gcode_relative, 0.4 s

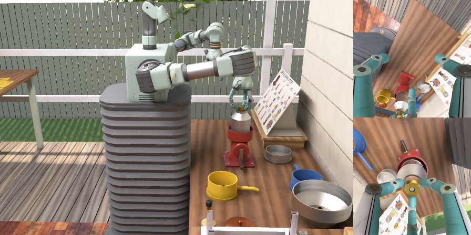R 447 -1 289, 0 0 -100, -58 82 0, 42, tips 0 -30 146, 25 15 147, -25 15 146. L 339 329 349, 0 0 -100, 51 86 0, 108, tips 0 62 147, 54 -31 147, -54 -31 147. Base. Camera 210 -1627 861, -4 93 -36, 100 4 -1

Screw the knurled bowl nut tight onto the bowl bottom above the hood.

T1 G91 G1 X0.1 Y0.3 Z-0.4 A0.0 B0.2 C47.7 S42.6
T1 M100 (middle) -0.9 -0.2 0.0
T2 G91 G1 X0.0 Y0.0 Z0.0 A0.0 B0.0 C0.0 S108.5
